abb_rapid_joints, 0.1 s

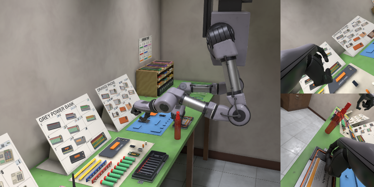R joints -24 -4 113 33 -80 -79, 246 -152 9, 0 1 -100, 28 96 1, 0, tips 14 41 106, 21 48 107, 5 45 63, -12 43 56, -28 40 51. L joints -21 15 129 36 -42 -22, 428 230 203, 45 -21 -87, -79 36 -50, 10, tips 16 -29 108, 22 -64 110, 5 -43 74, -11 -40 66, -27 -37 59. Torso joints 683. Base. Camera 89 1575 758, 22 -93 -30, -97 -23 -2
T_ROB_R: MoveAbsJ [-24.5,-3.7,113.4,33.3,-80.4,-79.0], vmax, fine, tool0;
T_ROB_R: g_MoveTo 0.0;
T_ROB_R: Set_thumb [13.8,41.0,105.8];
T_ROB_R: Set_index [21.0,47.9,107.0];
T_ROB_R: Set_middle [5.0,44.7,62.5];
T_ROB_R: Set_ring [-11.8,42.7,55.7];
T_ROB_R: Set_little [-27.7,40.0,50.9];
T_ROB_L: MoveAbsJ [-21.4,14.8,129.1,35.7,-42.2,-22.0], vmax, fine, tool0;
T_ROB_L: g_MoveTo 10.3;
T_ROB_L: Set_thumb [15.5,-28.6,108.2];
T_ROB_L: Set_index [22.5,-64.4,109.7];
T_ROB_L: Set_middle [5.0,-43.5,74.3];
T_ROB_L: Set_ring [-11.3,-40.3,65.5];
T_ROB_L: Set_little [-27.0,-37.4,59.3];
Set_torso [682.6];
Set_base [0.0,0.0,0.0];

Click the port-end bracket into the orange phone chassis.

T_ROB_R: MoveAbsJ [-24.5,-3.8,115.4,32.8,-82.2,-77.9], vmax, fine, tool0;
T_ROB_R: g_MoveTo 0.1;
T_ROB_R: Set_thumb [15.8,35.0,109.8];
T_ROB_R: Set_index [22.0,55.9,110.0];
T_ROB_R: Set_middle [5.0,43.7,67.5];
T_ROB_R: Set_ring [-11.8,41.7,59.7];
T_ROB_R: Set_little [-27.7,39.0,53.9];
T_ROB_L: MoveAbsJ [-21.4,14.9,129.3,35.6,-42.3,-21.8], vmax, fine, tool0;
T_ROB_L: g_MoveTo 10.6;
T_ROB_L: Set_thumb [15.4,-27.9,108.4];
T_ROB_L: Set_index [22.7,-64.5,109.7];
T_ROB_L: Set_middle [5.0,-43.5,74.4];
T_ROB_L: Set_ring [-11.5,-40.3,65.2];
T_ROB_L: Set_little [-27.5,-38.2,58.9];
